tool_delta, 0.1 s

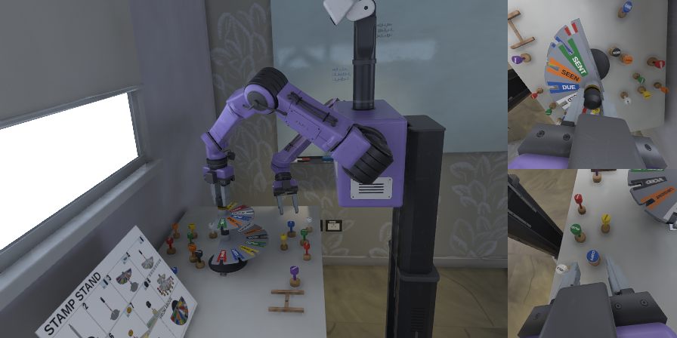R 96 637 1379, 8 75 -65, -99 0 -12, 49. L -142 494 1182, 1 100 1, -79 0 61, 31. Base. Camera 730, -2 31 95, 100 7 0

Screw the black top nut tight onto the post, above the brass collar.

R500500500 L500500505500500514469 B500500500
